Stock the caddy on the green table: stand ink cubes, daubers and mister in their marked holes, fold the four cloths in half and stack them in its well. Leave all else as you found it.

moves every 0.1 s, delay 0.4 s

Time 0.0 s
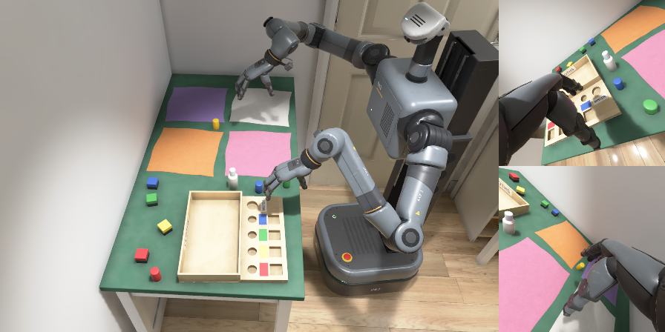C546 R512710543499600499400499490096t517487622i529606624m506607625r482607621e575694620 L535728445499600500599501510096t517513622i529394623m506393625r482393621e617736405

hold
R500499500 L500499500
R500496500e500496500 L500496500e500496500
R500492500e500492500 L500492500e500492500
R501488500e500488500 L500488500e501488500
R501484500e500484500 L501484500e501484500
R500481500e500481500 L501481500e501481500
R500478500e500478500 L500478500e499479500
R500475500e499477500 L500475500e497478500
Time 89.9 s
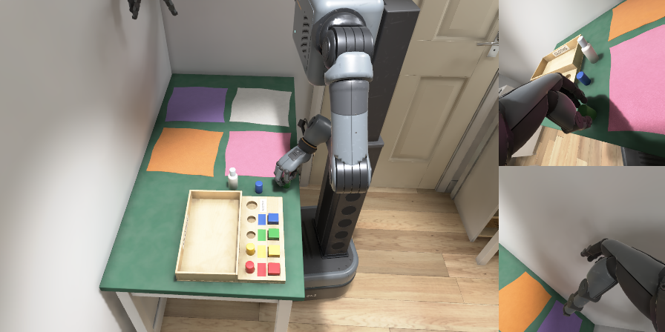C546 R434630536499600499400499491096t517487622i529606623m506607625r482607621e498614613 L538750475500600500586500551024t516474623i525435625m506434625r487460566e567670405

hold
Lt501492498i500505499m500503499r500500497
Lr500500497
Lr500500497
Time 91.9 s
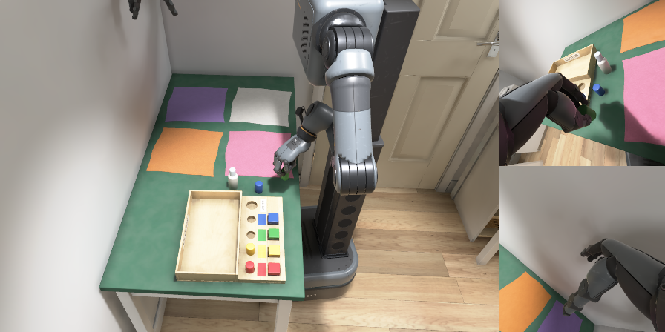C546 R434630536499600499400499491096t517487622i529606623m506607625r482607621e498614613 L535734469500600500582500557019t516473624i525438625m506437625r487459559e567664398

L478500462500486500500e497481488
L478499463499485500500e497484490
L478499463499485501500e496485492
L478500464499486501500
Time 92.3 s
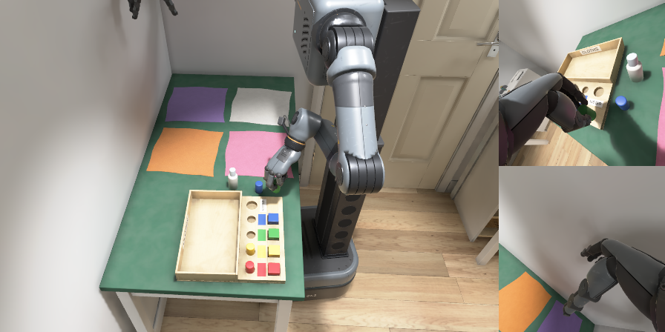C546 R434630536499600499400499491096t517487622i529606623m506607625r482607621e498614613 L525734454500600500568500574019t516473624i525438625m506437625r487459559e567657393

L478500464500486500500
L478500464500485500500
L482502469499487500500
L486505475499489500500
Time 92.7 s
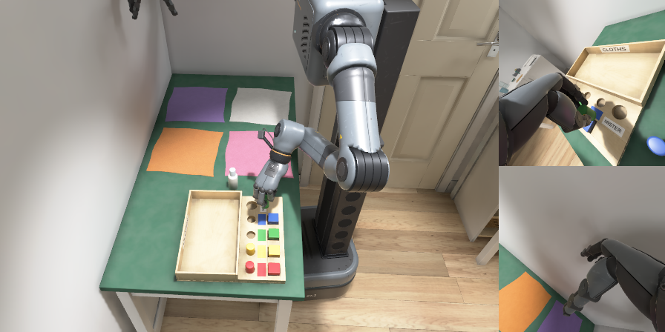C546 R434630536499600499400499491096t517487622i529606623m506607625r482607621e498614613 L517734440500600500552500585019t516473624i525438625m506437625r487459559e566649388

L491513484
L496520491500498500500e496506503
L500519496e496507504
L500514499
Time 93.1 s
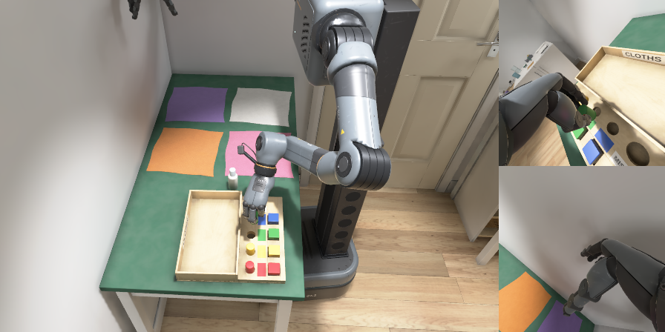C546 R434630536499600499400499491096t517487622i529606623m506607625r482607621e498614613 L508734425500600500533500594019t516473624i525438625m506437625r487459559e564644386

L500507500
L500502500
hold
hold
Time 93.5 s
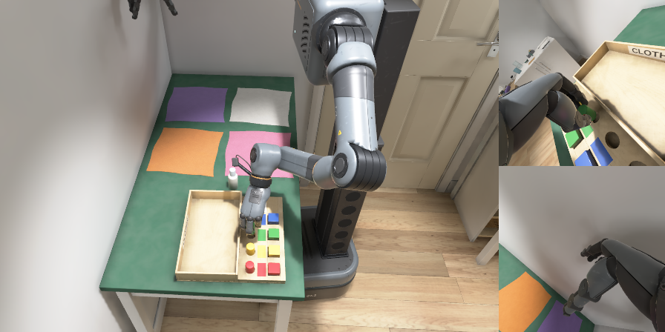C546 R434630536499600499400499491096t517487622i529606623m506607625r482607621e498613613 L506742420501600500528500596019t516473624i525438625m506437625r487459559e563646387

hold
L501501500
L501503500
L501504500
L501504499
L500504499
L500504500
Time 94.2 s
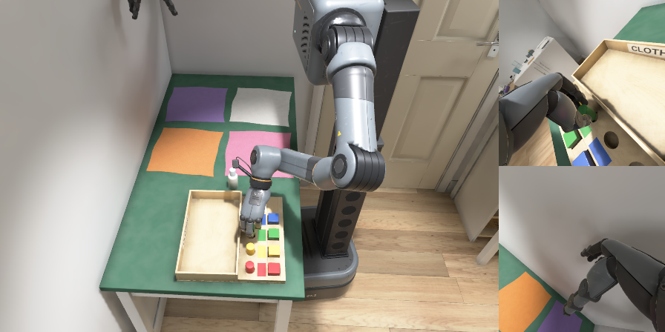C546 R434630536499600499400499491096t517487622i529606623m506607625r482607621e498613613 L505743420500600500528500596019t516473624i525438625m506437625r487459559e563647387

L500504500
L500504500
L500504500t500492498r500499499
L500504500
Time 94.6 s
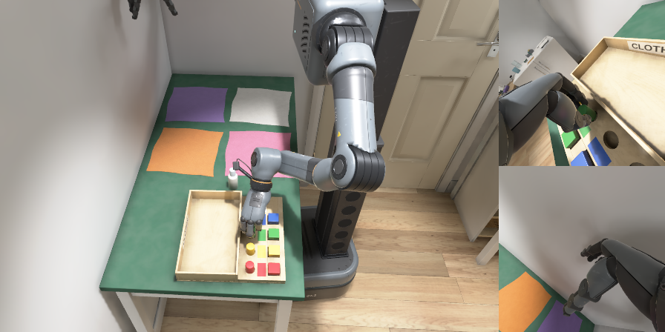C546 R434630536499600499400499491096t517487622i529606623m506607625r482607621e498613613 L506745420500600500528500596019t516473624i525438625m506437625r487459559e563648388

L500504501
L501504500
L500503500t501493499
L500500500
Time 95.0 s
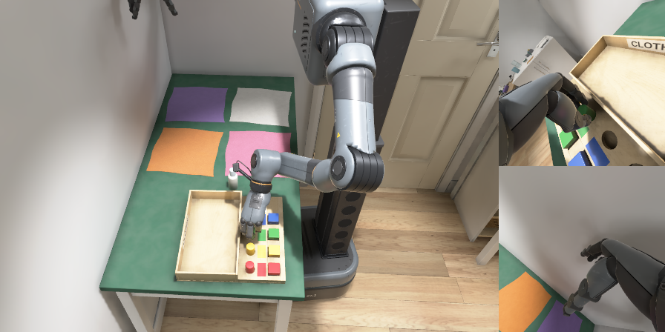C546 R434630536499600499400499491096t517487622i529606623m506607625r482607621e498613613 L506747420500600500528500596019t516473624i525438625m506437625r487458558e563649388

hold
L500500499
hold
hold
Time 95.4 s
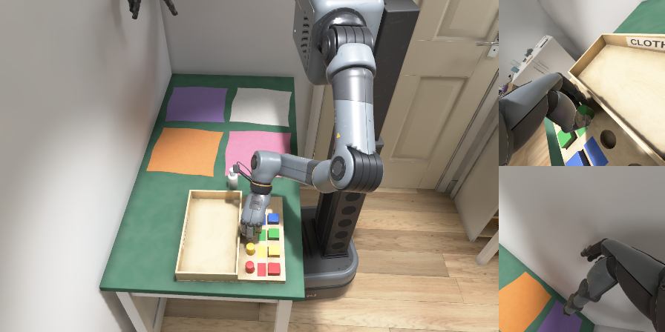C546 R434630536499600499400499491096t517487622i529606623m506607625r482607621e498613613 L506748420500600500528500596019t515473623i525438625m506437624r487458558e563650389

hold
Lt502495499i500503499
Lt501498500i500501500m500501500
Lt500501500i500499500m500499500
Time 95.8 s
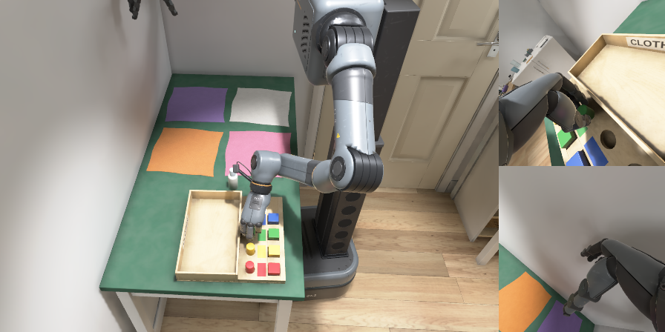C546 R434630536499600499400499491096t517487622i529606623m506607625r482607621e498613613 L506748420500600500528500596019t515473624i525438625m506437624r487458558e563650389

Lt499501500i500499500m500498500
L500500501t500502500i500498500m500498500
Lt500502500i500497500m500497500
Lt500504500i500496500m500496500
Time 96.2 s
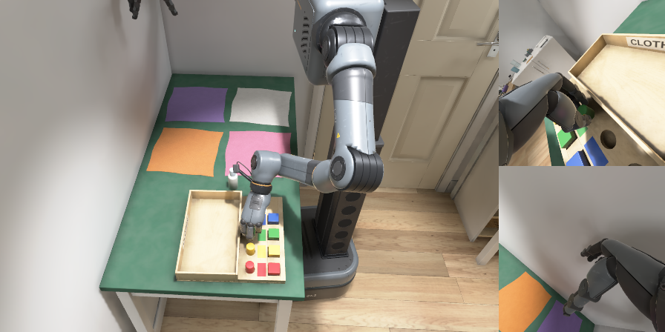C546 R434630536499600499400499491096t517487622i529606623m506607625r482607621e498613613 L506748420500600500528500596019t516473624i525438625m506437624r487458558e563650389

Lt500501500i501494500r500501504
Lt501499500r500501505
Li500498499r500501505
Lr500501505
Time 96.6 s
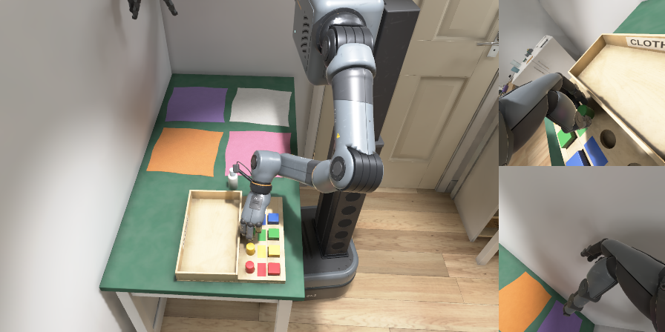C546 R434630536499600499400499491096t517487622i529606623m506607625r482607621e498613613 L506748420500600500528500596024t515476624i525436625m506434625r487458558e563650389

hold
L501500500
Lr500500501
Lr500500501
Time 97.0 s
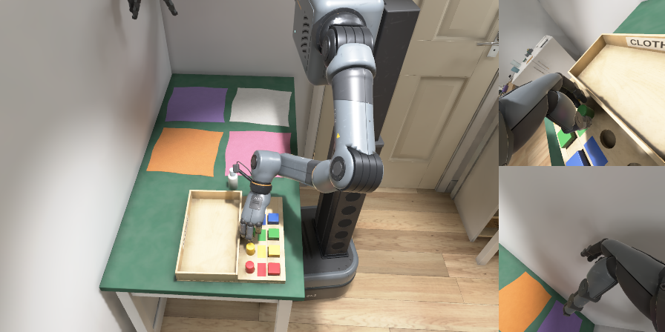C546 R434630536499600499400499491096t517487622i529606623m506607625r482607621e498613613 L506748420500600500528500596029t516476624i526430625m506431625r487459562e563650389

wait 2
L500494500
L500487501
L500480503
L501477507t501501500i500499500m500498500
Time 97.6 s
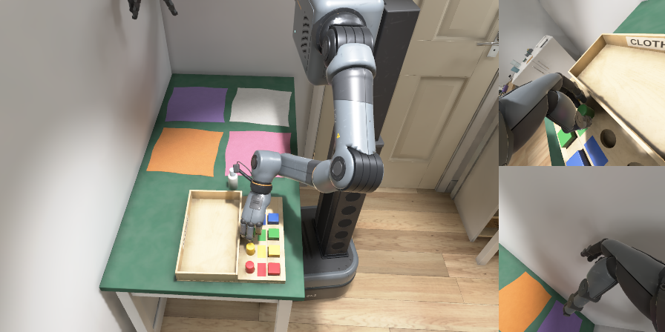C546 R434630536499600499400499491096t517487622i529606623m506607625r482607621e498613613 L506748420500600500528500596028t516476624i526431624m506431625r487460566e563650389

L503482519
L505490533t500502500i500498500m500497500
L506496543t500502500i500498500e493526515
L506500546t500502500i500498500e490530520
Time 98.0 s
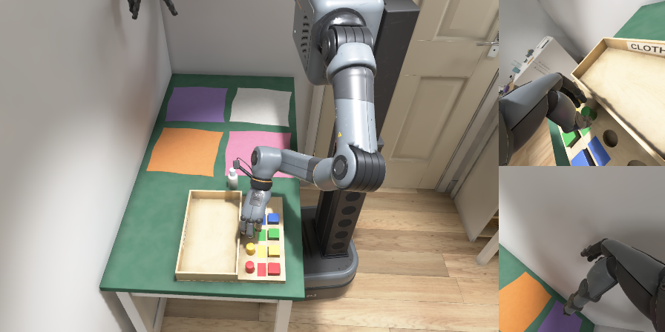C546 R434630536499600499400499491096t517487622i529606623m506607625r482607621e498613613 L506743421500600500528500596028t516476624i526431624m506431625r487460567e564648387

L506501547t500502500i500498500m500498500e491532524
L506501547t500502500i500498500e492532526
L507501546500501500500t500503500i500497500m500497500e492530528
L507502546i500498500m500498500e492528531
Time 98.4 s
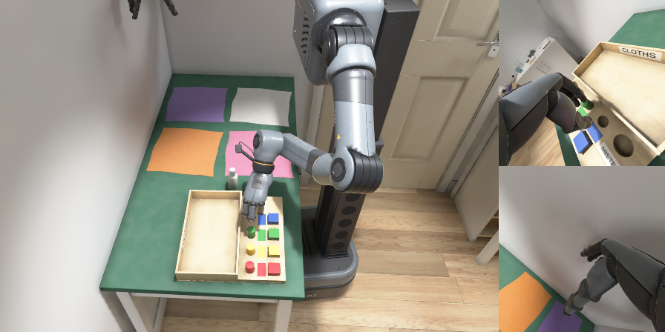C546 R434630536499600499400499491096t517487622i529606623m506607625r482607621e498613613 L508738433500600500528500596032t517477624i526429624m506428625r487460567e563653391

L506506542t500503500i500498500m500498500e493525531
L505511536500500501500e500522531
L503519522e509517525
L502524508e513511516
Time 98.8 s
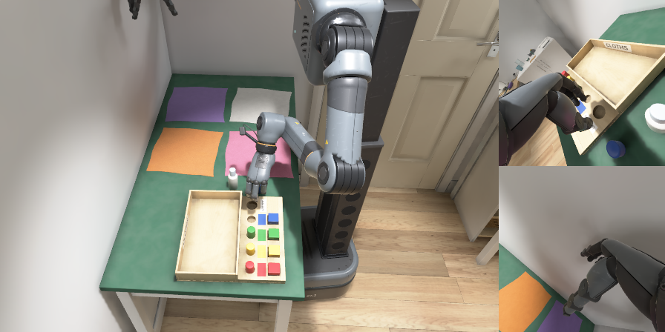C546 R434630536499600499400499491096t517487622i529606623m506607625r482607621e498613613 L511738454500600500528500596037t517480624i526426624m506426625r487460567e559667402

L501522501e511506510
L501516499e508504506
L500508499e504502503
hold
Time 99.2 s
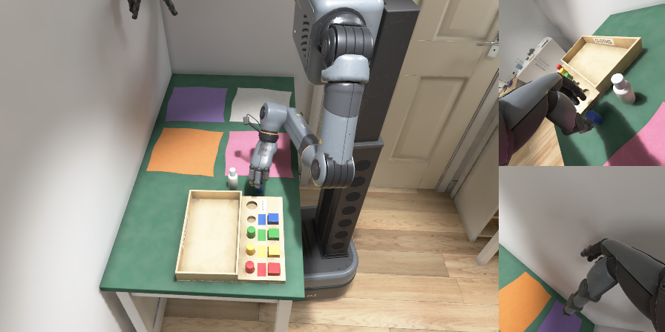C546 R434630536499600499400499491096t517487622i529606623m506607625r482607621e498613613 L513743468500600499529501596042t517482624i526424624m506424625r487460567e559677415

hold
hold
Lt500496500i500502500m500503500
Lt500490500i499508500m500509500
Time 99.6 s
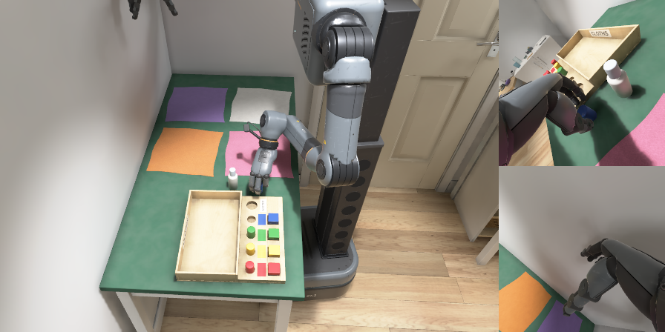C546 R434630536499600499400499491096t517487622i529606623m506607625r482607621e498613613 L513750469500600500529500596042t517482624i526424624m506424625r487460567e562679418

Lt500487500i499511500m500512500
Lt500488500i499512500m500513500
Lt500499499i500501500m500501499
Lt500496498i500500499m500501498r500500499
